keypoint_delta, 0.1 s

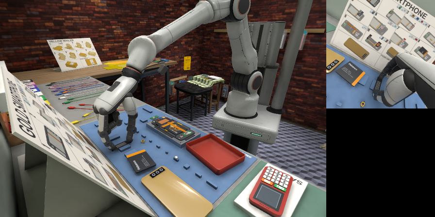R -135 316 468, 8 99 -10, -77 0 -64, 22, tips 21 39 177, 22 102 178, 9 64 89, -14 61 79, -31 59 72. Base. Camera 344, 0 41 91, 100 1 0

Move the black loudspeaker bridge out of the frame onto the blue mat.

R500501500497499497504499503t500498499i500497499m500497510r500497509l502497508 B500500500
